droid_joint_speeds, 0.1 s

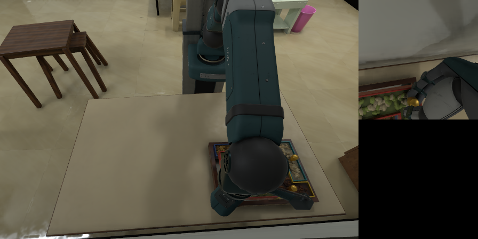R joints 4 42 64 74 42, 650 -12 888, -42 44 -79, 54 -58 -61, 13, tips 15 29 124, 24 56 125, 7 56 126. Torso joints 479. Base. Camera 744 -146 1346, -56 -1 -83, 0 100 -1

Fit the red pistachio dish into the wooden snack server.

[0.00, 0.05, 0.03, -0.07, 0.00, 1.00, 0.000, 0.000, 0.000, 0.000, 0.000, 0.000, 0.000, 0.000, 0.000, 0.000, 0.000, 0.000, 0.00]
